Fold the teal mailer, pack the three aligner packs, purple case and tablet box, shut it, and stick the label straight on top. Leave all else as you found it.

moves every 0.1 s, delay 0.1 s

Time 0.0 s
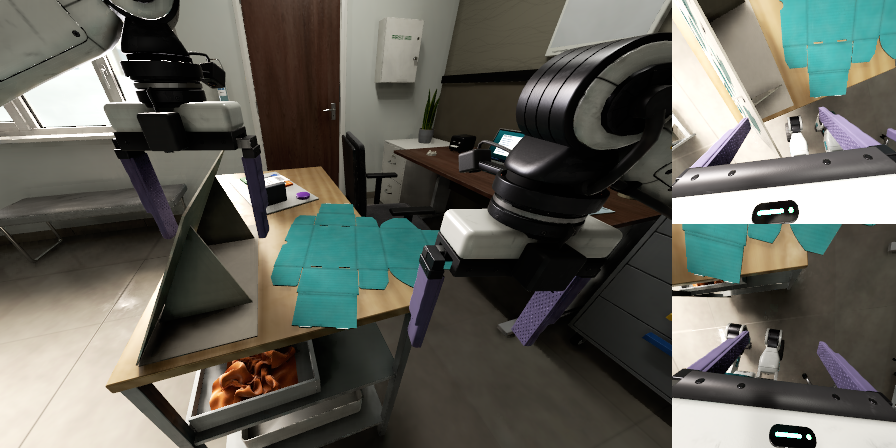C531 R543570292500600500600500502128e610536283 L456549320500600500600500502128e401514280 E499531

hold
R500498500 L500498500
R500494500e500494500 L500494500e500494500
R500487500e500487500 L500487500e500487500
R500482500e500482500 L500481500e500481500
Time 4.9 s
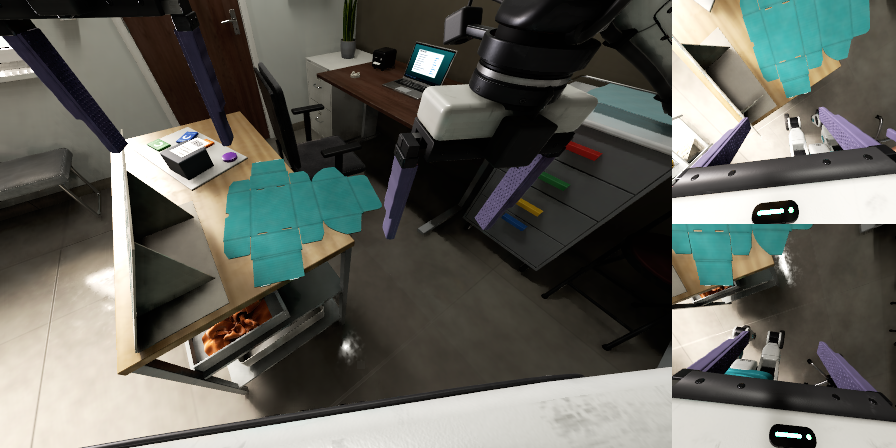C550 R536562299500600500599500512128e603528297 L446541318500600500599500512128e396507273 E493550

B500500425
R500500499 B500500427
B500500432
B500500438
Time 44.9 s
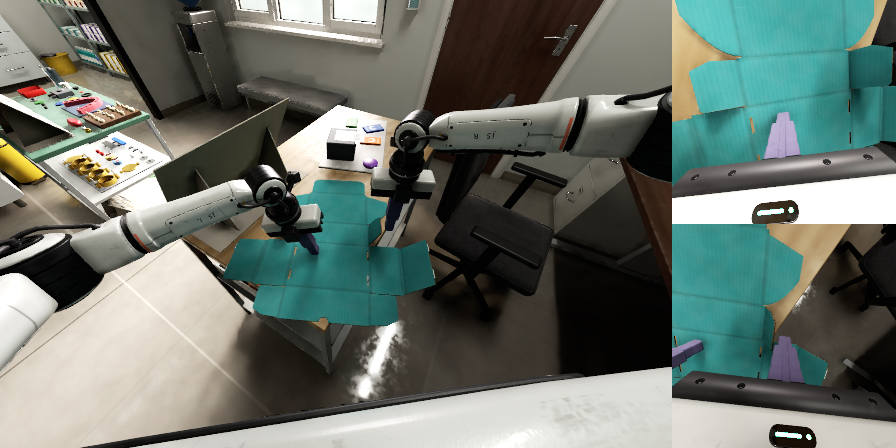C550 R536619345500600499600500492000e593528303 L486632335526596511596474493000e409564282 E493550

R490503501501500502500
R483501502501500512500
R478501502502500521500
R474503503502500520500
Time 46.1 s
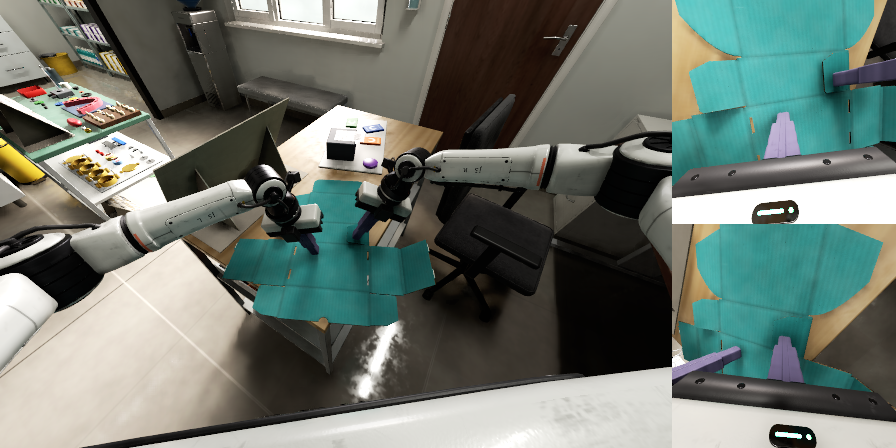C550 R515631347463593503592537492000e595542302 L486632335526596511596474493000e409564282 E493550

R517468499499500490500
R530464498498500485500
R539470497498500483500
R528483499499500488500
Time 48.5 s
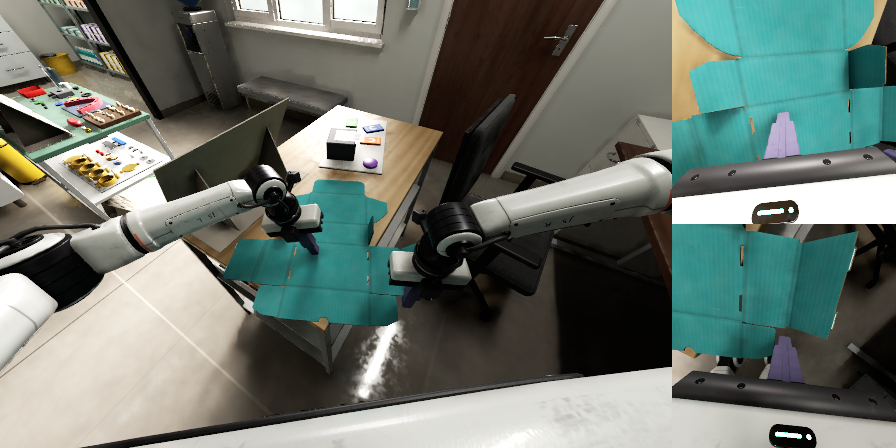C550 R541629298500600500600500492000e609530293 L486632335526596511596474493000e409564282 E493550

R495509501
R491502502
R493498501
R498495501
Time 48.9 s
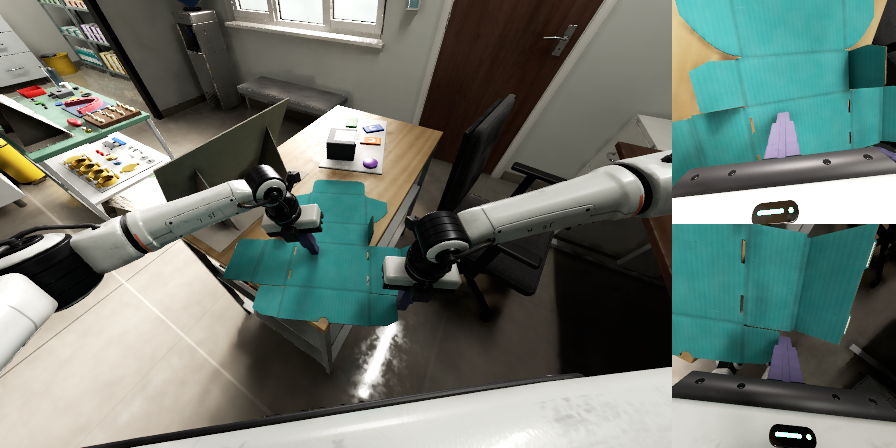C550 R539634298501600499600499492000e606533295 L486632335526596511596474493000e409564282 E493550

R498491501
R497488501501500502500
R494485502501500504500
R491482502501500506500
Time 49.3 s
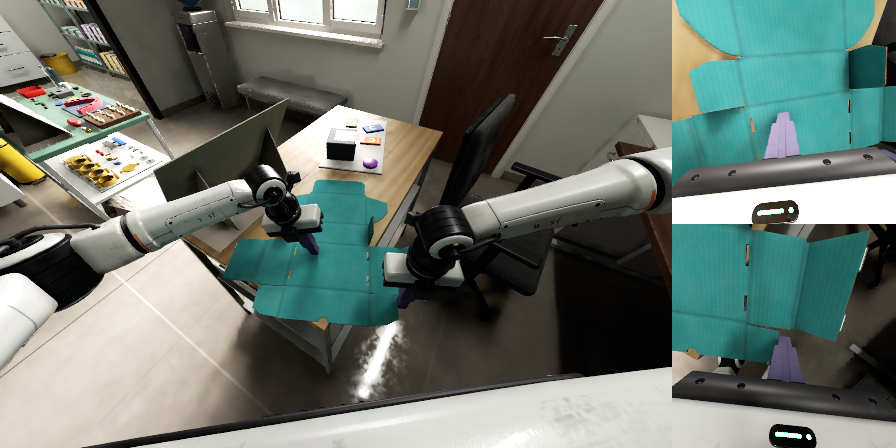C550 R538630298499600500600501492000e607532295 L486632335526596511596474493000e409564282 E493550

R484481503501500508500
R477482503501500510500
R470487504501499511500e500497500
R466494505501499512500e494500504
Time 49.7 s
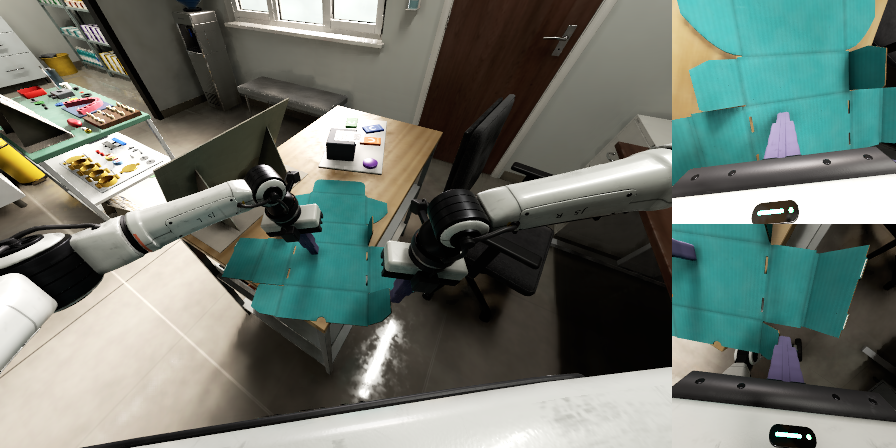C550 R533623298490599501599510491000e610529292 L486632336526596511596475493000e409564282 E493550

R467501504501500512500
R469505503501500512500
R472512503500500511500
R476517503500500510500
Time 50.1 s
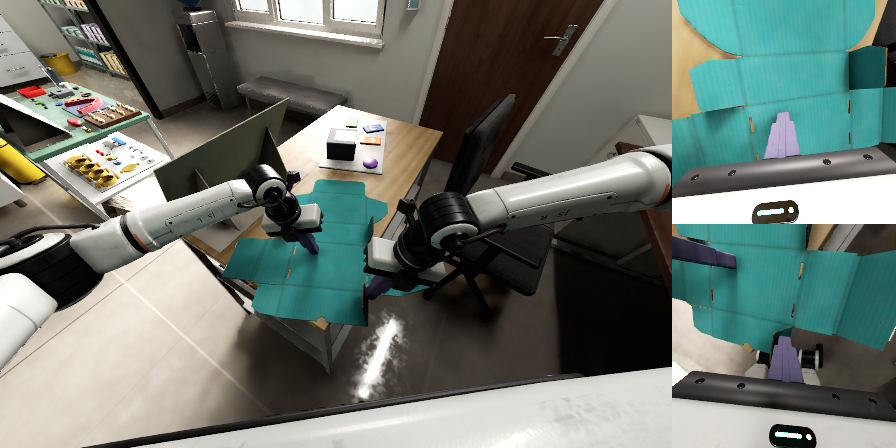C550 R518623300471596502595529492000e608531294 L486632335526596511596475493000e409564282 E493550

R482520502501500507500
R488520501501500504500
R494514501
R499504500
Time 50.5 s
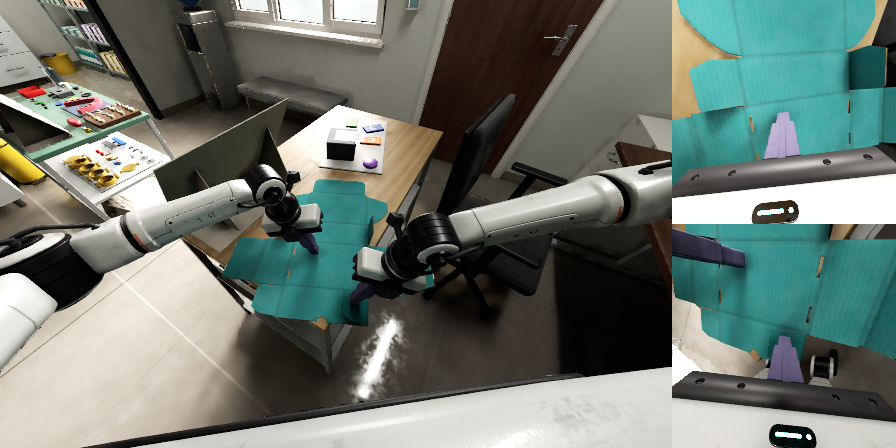C550 R511631300463593503593537493000e605539296 L486632335526596511596475493000e409564282 E493550

R507485500499500495500
R517468499499500490500
R530463498499500485500e501464498
R539470497498500482500
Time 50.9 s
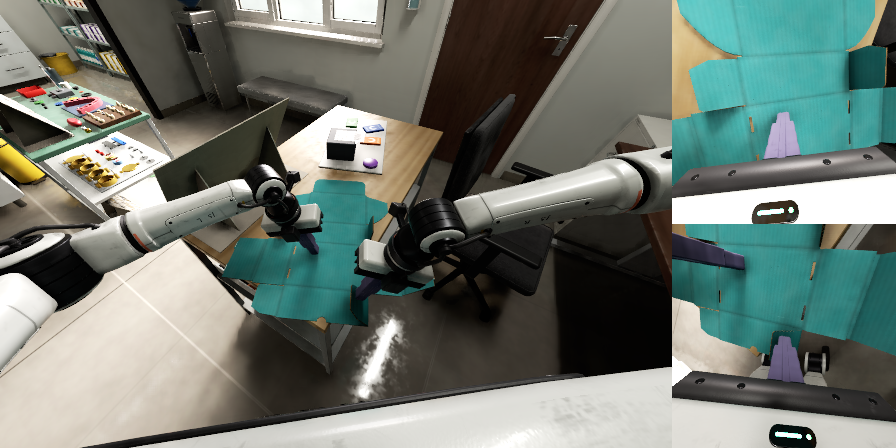C550 R514624300469595503595531492000e605534296 L486632335526596511596475493000e409564282 E493550

R527482498498500488500
R510494499499500495500
hold
hold
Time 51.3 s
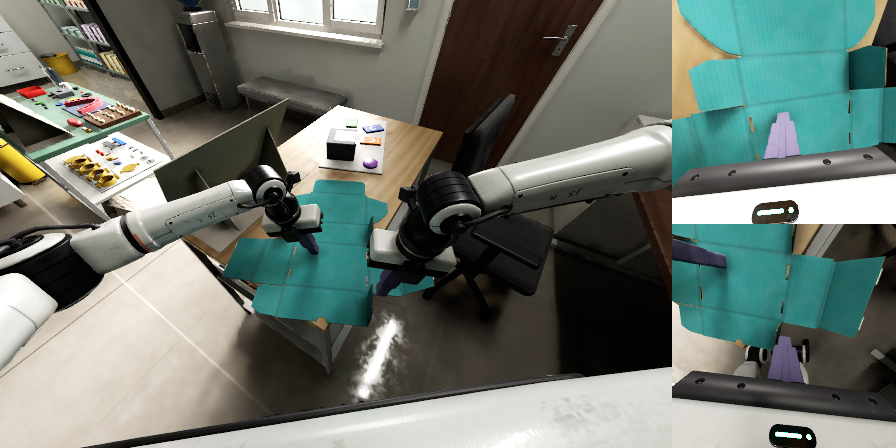C550 R525616299485599502599515492000e606526295 L486633335526596511596475493000e409564282 E493550

hold
hold
hold
R492494511501500501500 L500484498
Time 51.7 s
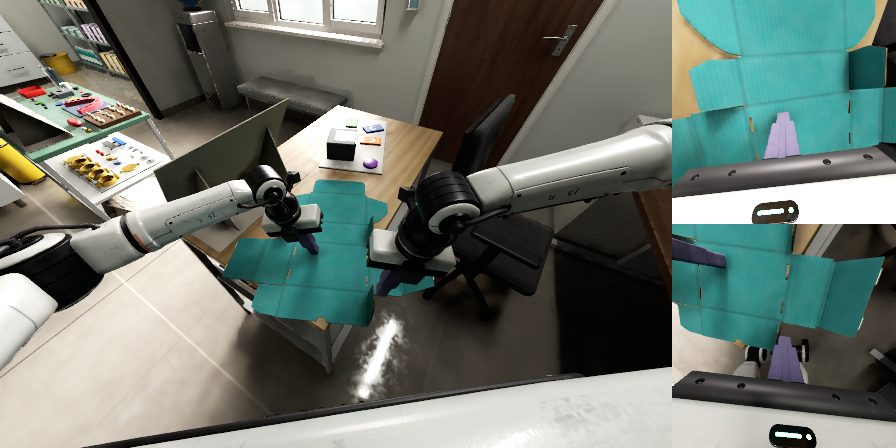C550 R525616299486599501599514492000e605525295 L486633335526596511596475493000e409564282 E493550

R483488521503500502500 L498461499
R477491527504500503500 L489450506499500502500
R475497530504501504500 L477457511498501505500
R473500533505501505500 L464474520497501508500
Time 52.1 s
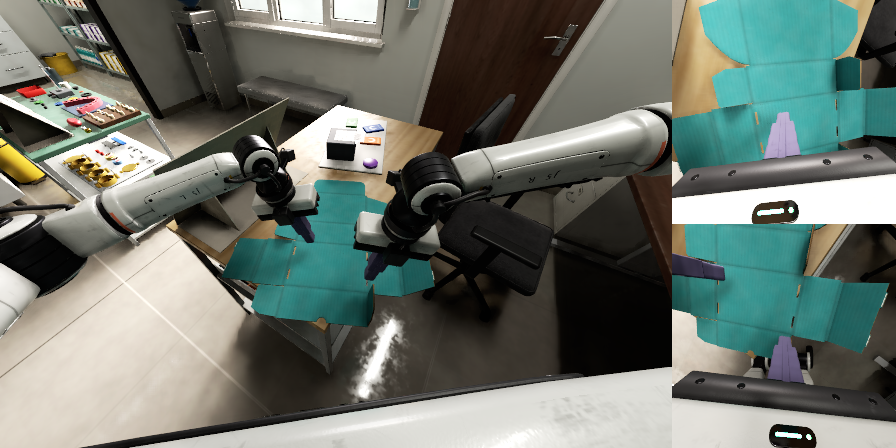C550 R517612308483598506598518492000e601524298 L483617336524597510597477493000e408558283 E493550

R473501533505501505500 L454491525495501511500
R475507530505501504500e481504510 L450499527495502512500
R479516526505501503500 L451502527496502511500
R487527515 L458514522497501510500
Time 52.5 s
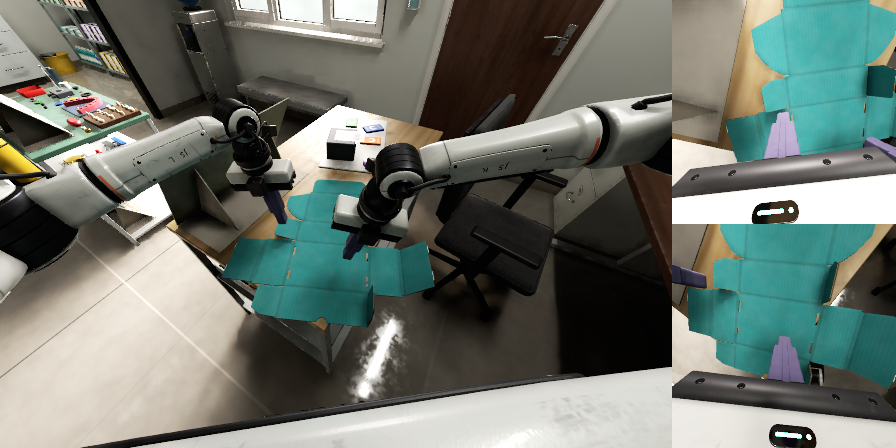C550 R506615322477597512597524492000e593526302 L463612347509600503599492492000e409549286 E493550

R495536506501500502500 L469526516498501508500
R500535501 L485533509
R501527499 L497533503
R501519499501500500500 L501526500501500501500
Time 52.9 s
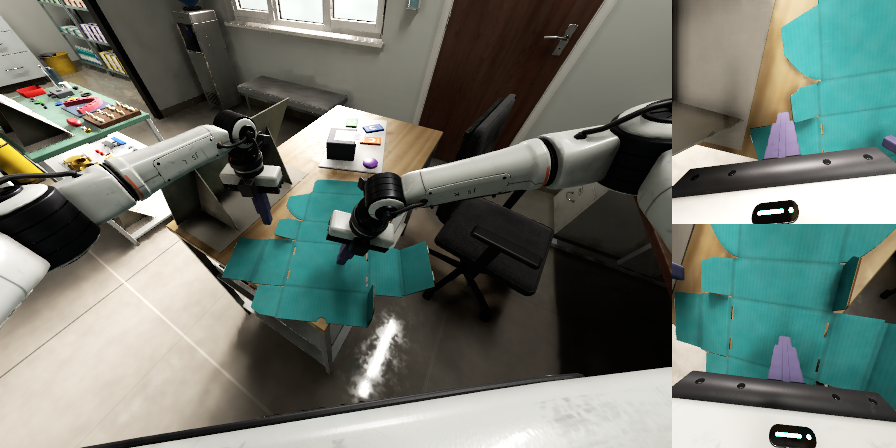C550 R503628324475596514596526492000e589534304 L452624353500600499600500490000e414550288 E493550

R500513500 L502517499
R500509500 L508509499
R500508500 L512502499500500499500
R500508500 L510493500500500497500
